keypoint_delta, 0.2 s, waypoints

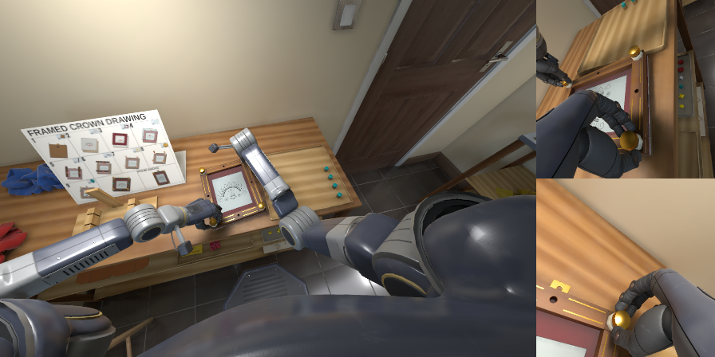R -109 611 501, 0 100 0, -18 0 98, 18, tips 15 30 124, 24 62 125, 6 63 125, -10 41 57, -21 41 52. L -195 614 209, 1 100 0, -69 0 -72, 24, tips 16 -27 124, 24 -66 126, 5 -66 125, -10 -43 56, -22 -41 51. Base. Head -13 57. Camera 1468, 0 84 54, 100 0 0

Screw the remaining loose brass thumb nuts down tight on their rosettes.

R500499500492500515508500485t502508498i499495499m500495498r500501499l500501499 L501501501509500497488500502t500500500i500501500m500501500r500500500l500500500 B500500500 E500500
